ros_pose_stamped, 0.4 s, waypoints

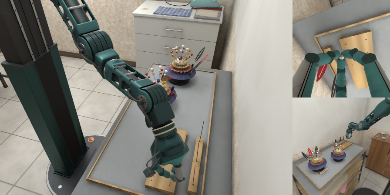R 600 -323 106, 14 -2 -99, -67 74 -11, 7, tips 0 -12 152, 11 6 152, -10 6 152. Base. Camera 638 -674 675, -24 74 -63, 95 30 -1
pose: {position: {x: 0.6002, y: -0.3230, z: 0.1061}, orientation: {x: -0.360, y: 0.930, z: -0.033, w: 0.063}}
gripper: {position: 0.0071}
thumb: {thumb_x: 0.0000, thumb_y: -0.0121, thumb_z: 0.1515}
index: {index_x: 0.0107, index_y: 0.0062, index_z: 0.1519}
middle: {middle_x: -0.0097, middle_y: 0.0056, middle_z: 0.1522}
base: {forward: 0.0000, left: 0.0000, turn_left: 0.000}

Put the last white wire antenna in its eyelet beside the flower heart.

pose: {position: {x: 0.6004, y: -0.2825, z: 0.1413}, orientation: {x: -0.360, y: 0.930, z: -0.033, w: 0.060}}
gripper: {position: 0.0000}
thumb: {thumb_x: 0.0000, thumb_y: -0.0027, thumb_z: 0.1464}
index: {index_x: -0.0026, index_y: -0.0014, index_z: 0.1437}
middle: {middle_x: 0.0034, middle_y: -0.0019, middle_z: 0.1439}
base: {forward: -0.0001, left: 0.0000, turn_left: 0.000}
